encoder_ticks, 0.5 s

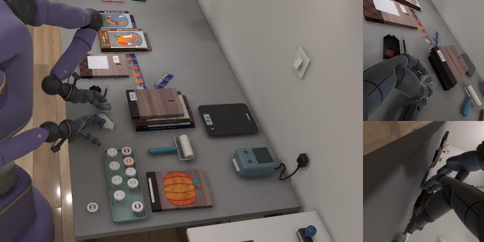R joints 46 -16 -91 62 -11 -13 -20, 382 301 25, 76 49 -41, -54 84 2, 83, tips 17 -11 104, 26 92 106, 7 92 106. L joints 38 67 -96 136 -15 -107 -127, 330 385 65, 93 12 -34, 29 -82 49, 26, tips 17 -18 106, 26 -59 107, 7 -59 107. Torso joints 312. Camera 1030 -524 1144, -28 67 -69, 84 51 15
2574,1866,1008,2748,1928,1898,1816,83,17,-11,104,26,92,106,7,92,106,2476,2809,959,3593,1872,833,604,26,17,-18,106,26,-59,107,7,-59,107,312

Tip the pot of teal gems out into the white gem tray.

2577,1866,1005,2750,1930,1894,1815,83,17,-11,104,26,92,107,7,92,107,2462,2798,859,3495,1612,854,663,11,18,-26,105,26,-54,105,7,-57,106,312
